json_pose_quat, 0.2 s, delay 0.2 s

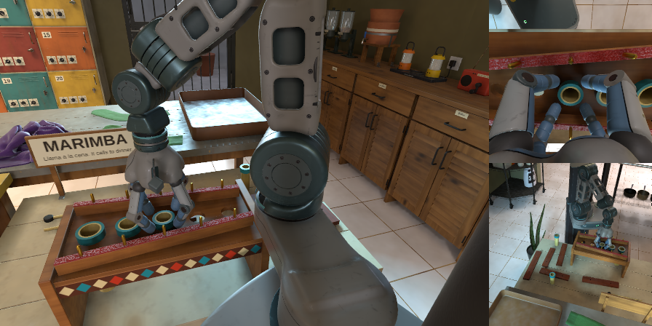R 420 67 915, 0 0 -100, 92 38 0, 57, tips 0 -38 157, 38 0 157, 0 38 157, -38 0 158. Base. Camera -37 239 1302, 66 -57 -49, -64 -77 2
{"arm": {"position": [0.420, 0.067, 0.915], "rotation": [0.001, -0.555, -0.832, 0.003], "gripper": 0.057, "thumb": [0.000, -0.038, 0.157], "index": [0.038, 0.000, 0.157], "middle": [0.000, 0.038, 0.157], "ring": [-0.038, 0.000, 0.158]}, "base": [0.000, 0.000, 0.000]}

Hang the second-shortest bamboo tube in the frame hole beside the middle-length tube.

{"arm": {"position": [0.402, 0.041, 0.980], "rotation": [0.000, -0.555, -0.832, 0.002], "thumb": [0.000, -0.038, 0.158]}}
